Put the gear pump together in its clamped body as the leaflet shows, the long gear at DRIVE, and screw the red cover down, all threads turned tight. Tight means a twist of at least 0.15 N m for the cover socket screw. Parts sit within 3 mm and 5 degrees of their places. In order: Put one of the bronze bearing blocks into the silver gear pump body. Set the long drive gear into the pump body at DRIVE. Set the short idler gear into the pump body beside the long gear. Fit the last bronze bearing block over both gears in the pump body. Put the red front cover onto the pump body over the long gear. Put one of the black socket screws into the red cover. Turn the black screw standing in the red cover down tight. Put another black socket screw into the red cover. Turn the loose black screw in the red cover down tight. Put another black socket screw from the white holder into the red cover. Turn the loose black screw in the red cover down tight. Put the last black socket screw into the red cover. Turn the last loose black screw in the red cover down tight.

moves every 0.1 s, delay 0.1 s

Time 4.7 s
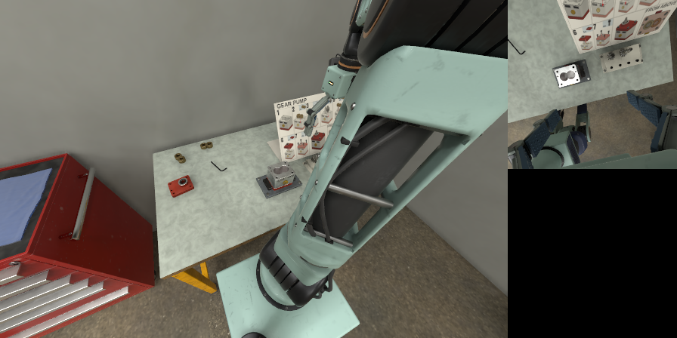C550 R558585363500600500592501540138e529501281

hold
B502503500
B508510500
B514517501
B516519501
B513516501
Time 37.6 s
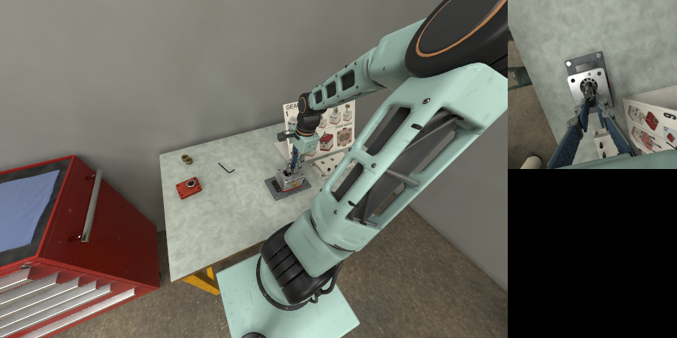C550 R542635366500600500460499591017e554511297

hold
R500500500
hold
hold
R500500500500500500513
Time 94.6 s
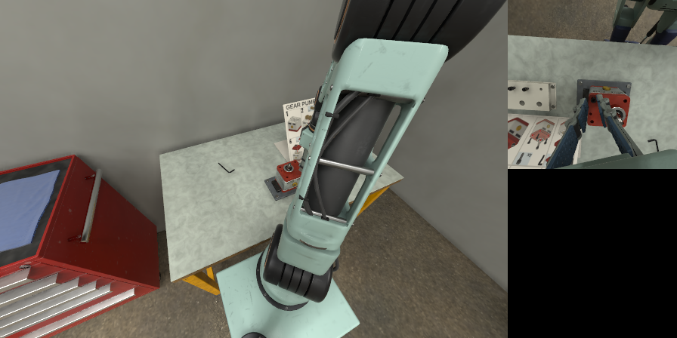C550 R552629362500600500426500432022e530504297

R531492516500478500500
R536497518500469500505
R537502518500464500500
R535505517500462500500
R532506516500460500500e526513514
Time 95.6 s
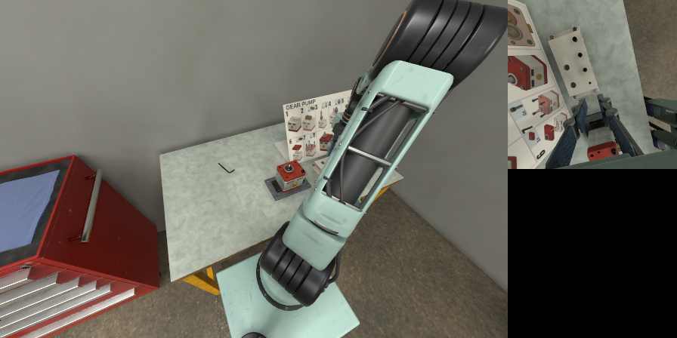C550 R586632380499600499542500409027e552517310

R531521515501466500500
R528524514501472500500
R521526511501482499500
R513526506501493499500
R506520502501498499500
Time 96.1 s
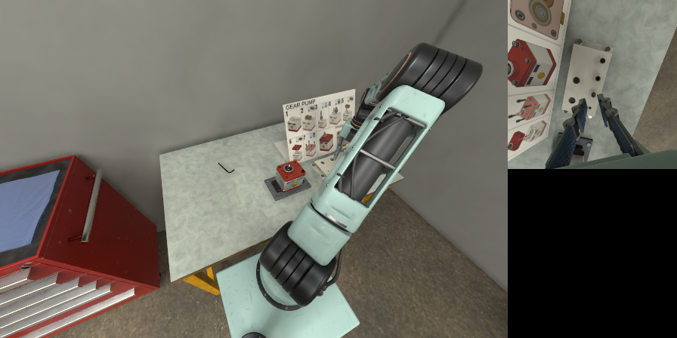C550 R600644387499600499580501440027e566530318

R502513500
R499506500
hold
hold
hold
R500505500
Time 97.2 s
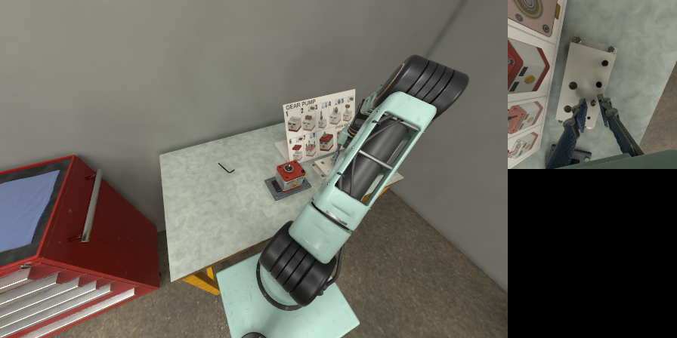C550 R601652387499600500580501440027e568535321

hold
R500500500500500500473
hold
hold
hold
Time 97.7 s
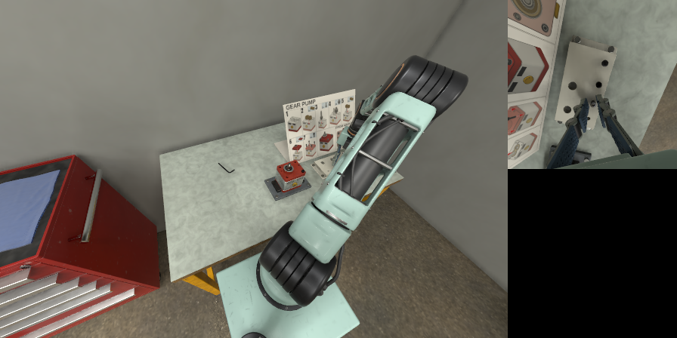C550 R601653387499600500580501440014e569535321

hold
hold
hold
hold
R500493500
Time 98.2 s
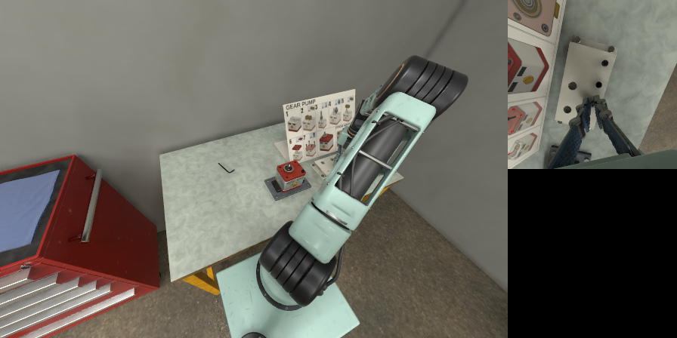C550 R601653387499600500580501440010e569535321

R499485500
R494477498500498500500e496488491
R487473497500495500500e492484488
R477470494499489500500e487479485
R466469492499482500500e483475483
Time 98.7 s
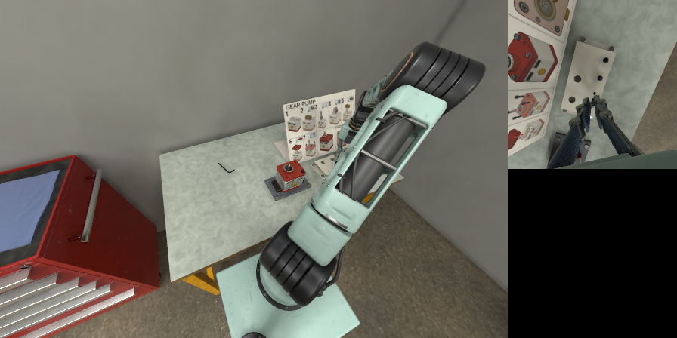C550 R597642386500600500584501445010e566530317

R462472491500476501500
R461474491500473501500
R462476490499472501500
R462478491499470501500
R461480491499469501500
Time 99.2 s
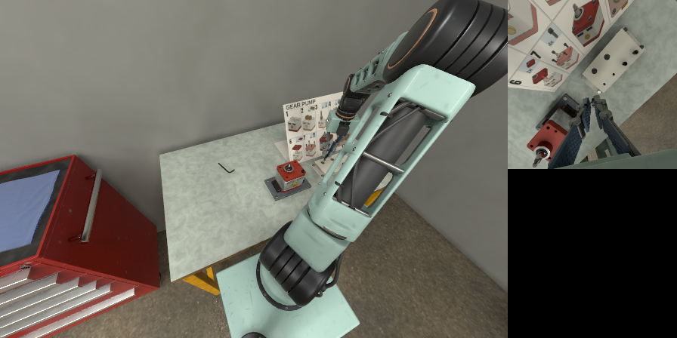C550 R577628381500600500599500489010e557517307

R461481491500469501500
R460482491500468501500
R461484490499469500500
R459485490499470500500
R457486490500471501500
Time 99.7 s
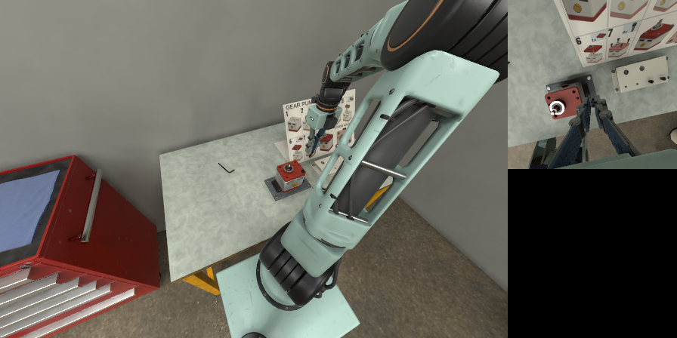C550 R555618376500600500588500547010e547509299

R455488490500472501500e486492487
R455493490499475501500
R457501490499480501500
R461509491500485501500
R474518494500492500500
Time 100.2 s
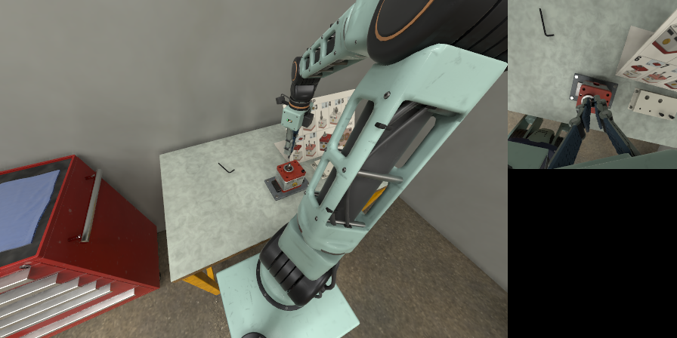C550 R531615370499600499558501581010e539505293

R487524497
R495521499
R498513499
hold
hold
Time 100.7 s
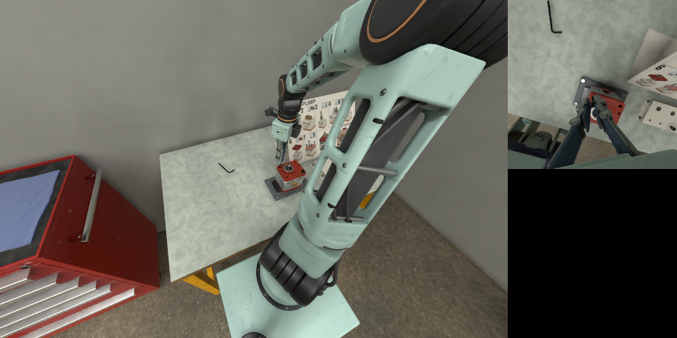C550 R526624368499600499555501584010e539506297

R501500501
hold
R500501500
R500504500
R500509500
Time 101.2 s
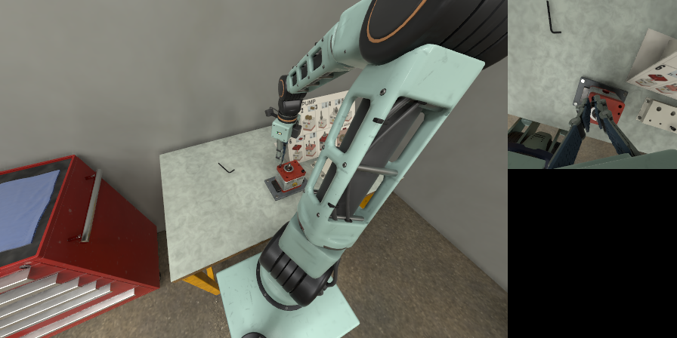C550 R526624369499600499555501584010e539506297

R500513501
R500513501
R500511500
R500509499
R500505500
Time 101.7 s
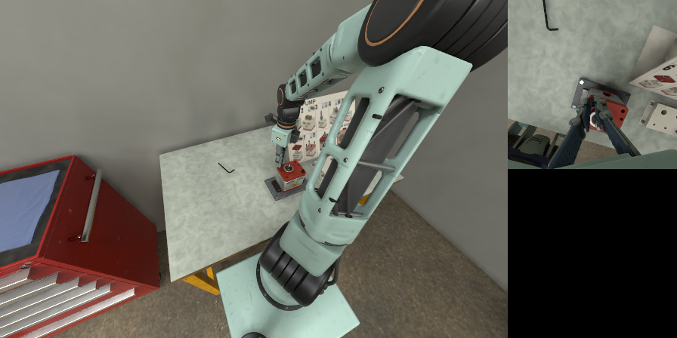C550 R526631369499600499555502584010e541508300

hold
hold
R501502501501517500500
R502502502501534500500
R502502502501541500500e494499500
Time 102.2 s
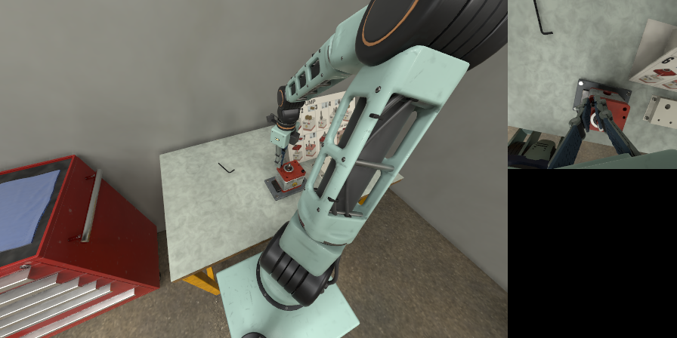C550 R526631369499600500568501573010e541508301

R502502501500534500510
R501502500500500500506
R499501499500463500500
R498499498501445500500
R498499497501442500500
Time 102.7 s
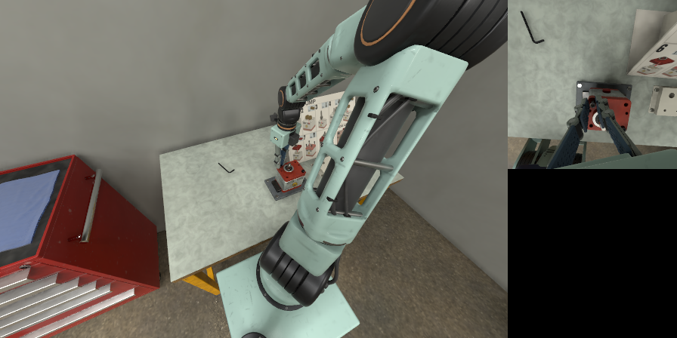C550 R526631369499600499566501575017e540508301

R499500497500442500500e517504498
R500500498500449500483
R500500500500489500500
R500500502500534499500
R501500503500556499500
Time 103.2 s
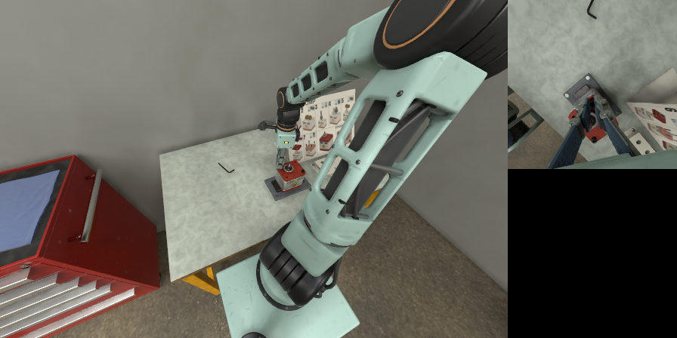C550 R526631368499600500512500599011e546509300

R501500503500559500500
R502500503500558500500e489498501
R502500503500551500510
R501500501500509500506
R499500500501466500500
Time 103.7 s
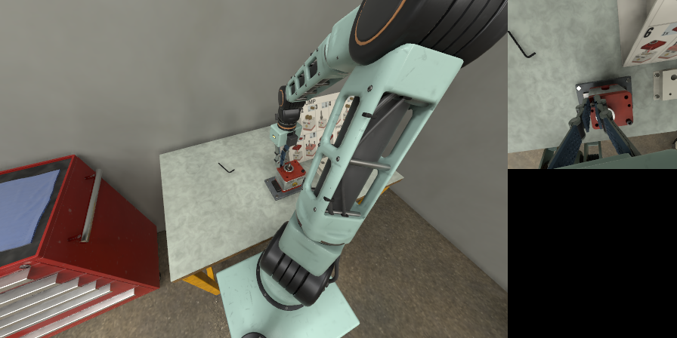C550 R527631369499600500588501548014e539507301

R498500498500446500500
R498500497500441500500e516503499
R499500497500440500500
R500500497500449500483
R499500499500490500500
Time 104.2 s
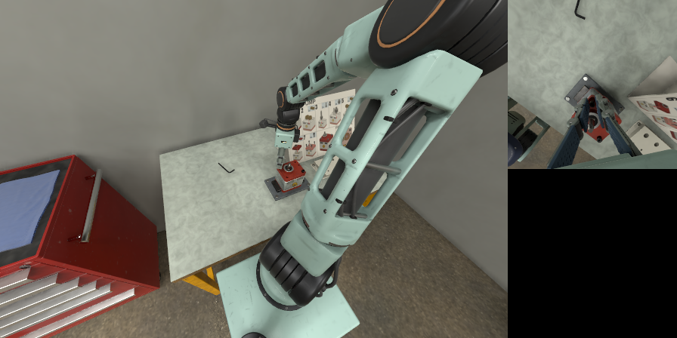C550 R526631368499600500508500600015e544509300

R500500502500534500500
R501500503500555500500e487497501
R501500503500560500500
R502500503500559500500
R502500503500549500510
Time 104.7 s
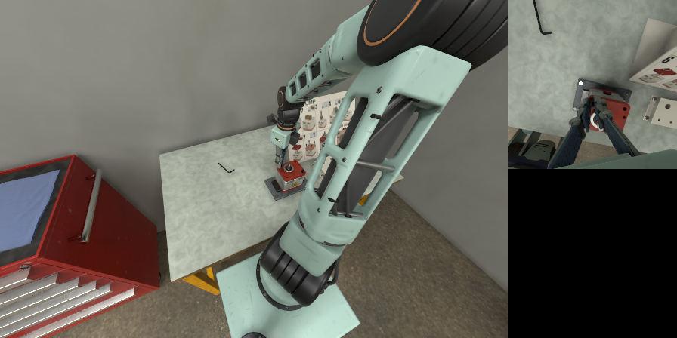C550 R526631369499600500570501572010e541508300

R501500501500510500506
R499500500500465500500e509502500
R498500497500446500500
R498500497501441500500
R499501497501441500500e517504498
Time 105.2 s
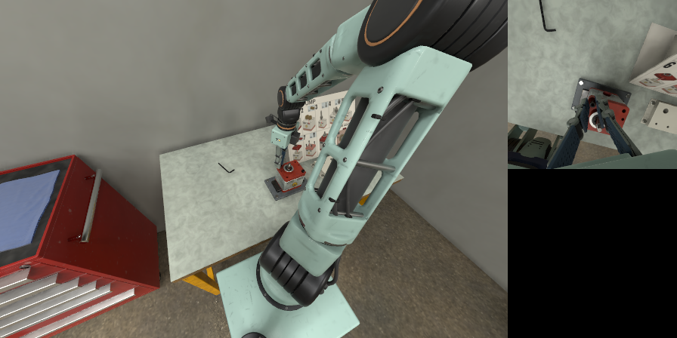C550 R526631368499600500548501588017e541508300

R500500497500449499483
R500500500500490500500
R500500502500534500500
R500500503500555500500
R501500503500559500500
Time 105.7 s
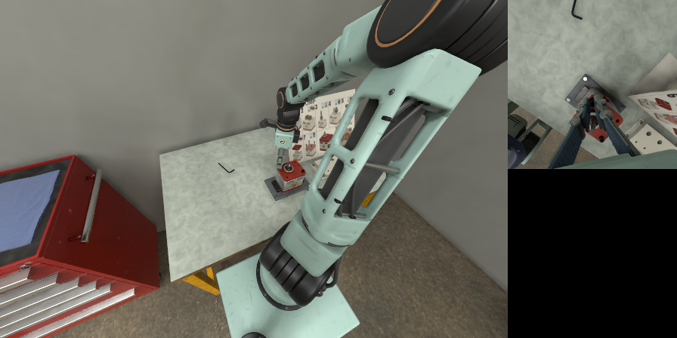C550 R526631368499600500531500595011e544509300

R502500503500560500500e489498502
R502500503500551500510
R501500502500511500506
R499500500500466500500
R498500499500445500500
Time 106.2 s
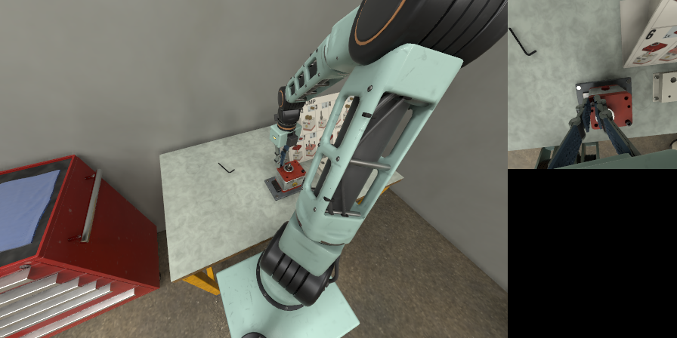C550 R526632369500600500581501559010e539507301

R498500498500440500500e516504499
R499500497500439500500
R500500497500449500483
R500500499500490500500
R500500502500534500500
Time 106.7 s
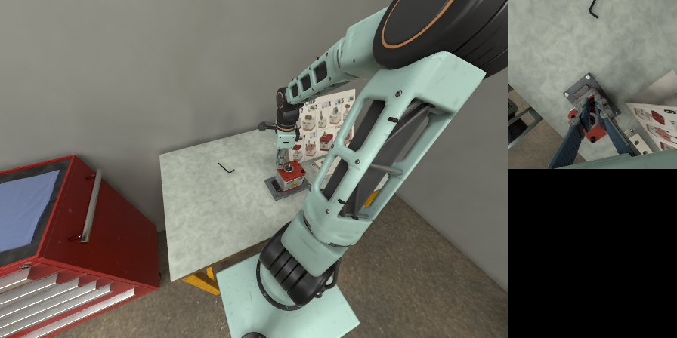C550 R526631368500600500497500600012e546509300

R501500503500555500500
R501500503500559500500
R502500503500558500500e489498501
R502500503500552500506
R500500502500509500500
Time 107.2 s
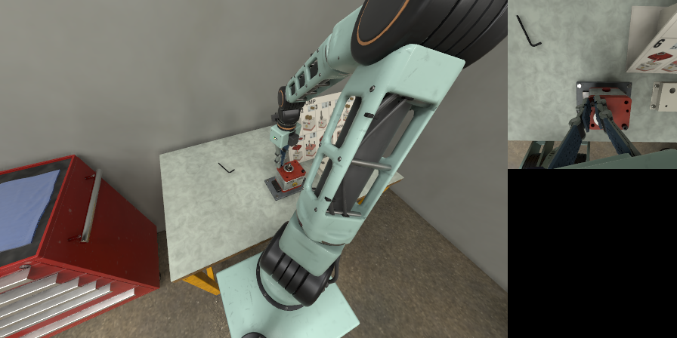C550 R527631369499600499583501556010e539507301

R499500500501466500500
R499500497500445500500
R498500497500442500500e516503499
R498501497500441500500
R500500497500450500483
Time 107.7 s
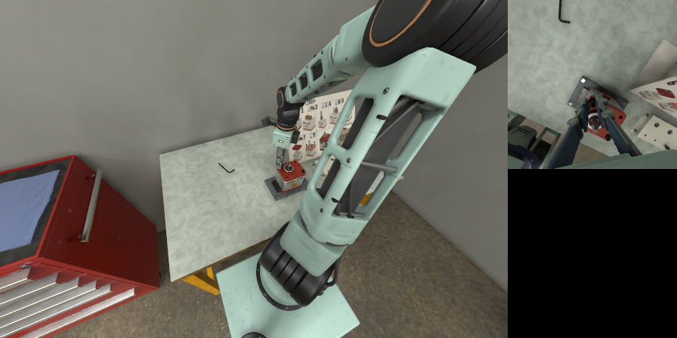C550 R526632368499600500528500596017e543508300

R500500499500489500500
R500500502500534500500
R501500503500555500500e487497502
R502500503500560500500
R502500503500559500500
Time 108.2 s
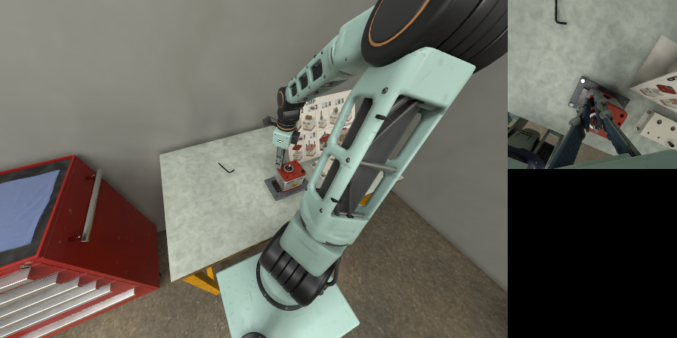C550 R526632368499600500553501585011e542508300

R502500502500550500510
R501500501500509500506
R499500499500465499500
R498500498500446499500e514503499
R498500497500441500500
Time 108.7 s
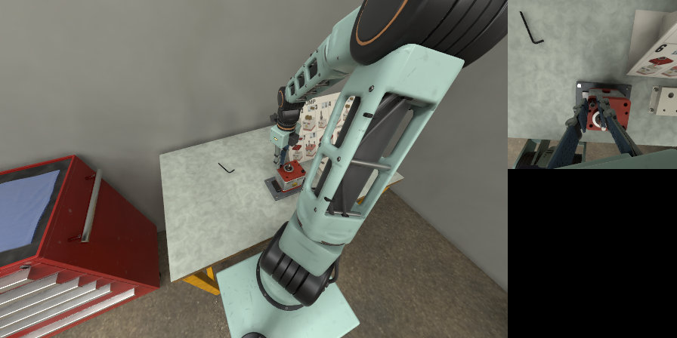C550 R526632369500600500566500575021e539507301

R499501497500441500500
R499500497500450500483
R500500499500491500500
R501500502500535500500
R501500503500555500500
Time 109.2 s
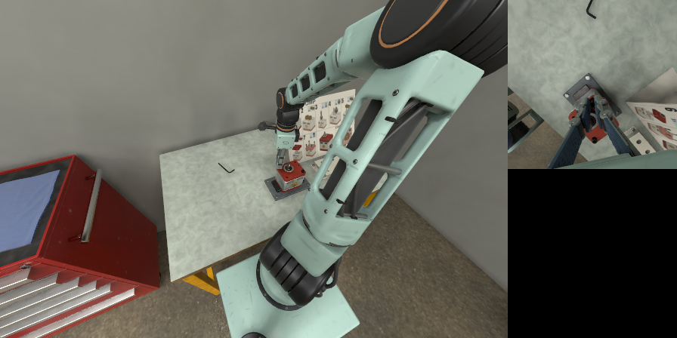C550 R526632368499600500511500599011e545509300

R502500503500559500500e488498502
R502500503500559500500
R503500502500554500500
R502500502500534500500
R501500501500512500500
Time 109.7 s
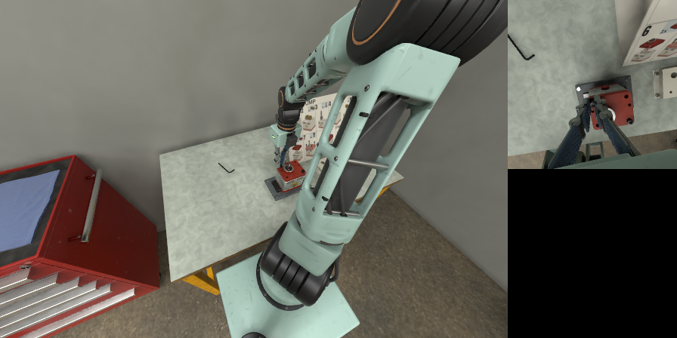C550 R527632369499600500591501541010e538507301

hold
hold
R499500500500475500510
R498499499500450500506
R498500498500441500500e515503499
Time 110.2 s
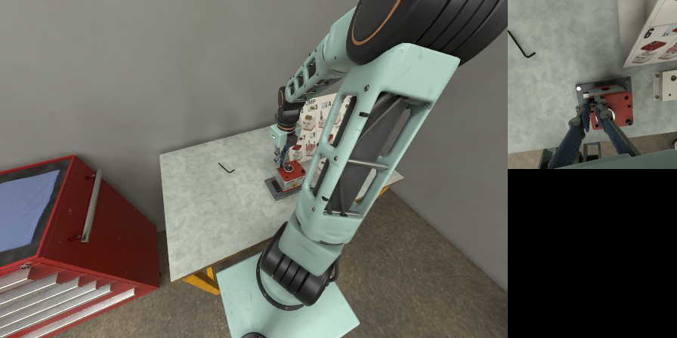C550 R526632369500600500581500559015e538507301

R498501497500441500500
R499500497500442500500
R499500497500450500483
R500501499500490500500
R501501502500534500500e493499501
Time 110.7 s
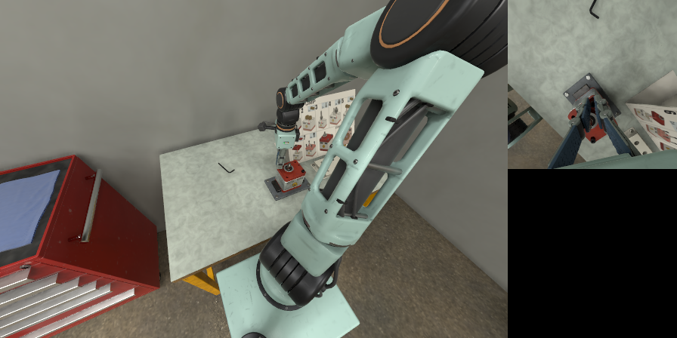C550 R526632368499600500497500600011e545509300

R501501503500556500500
R502501503500559500500
R502501503500559500500
R503500502500550500510
R501500501500510500506
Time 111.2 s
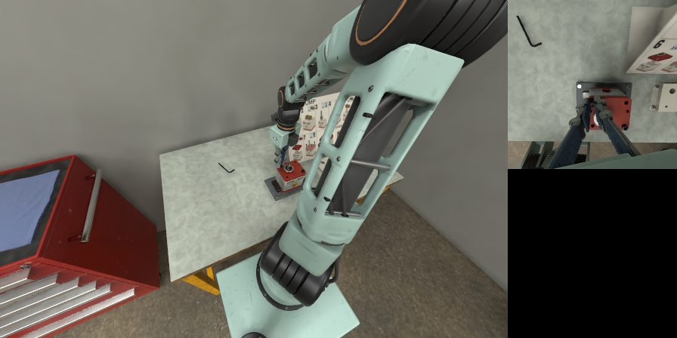C550 R526632369499600500583501556010e539507301

R499500500500466500500e510502500
R498500498500445500500
R498500497500442500500
R498500497500440500500
R500500497501449500483e516504498
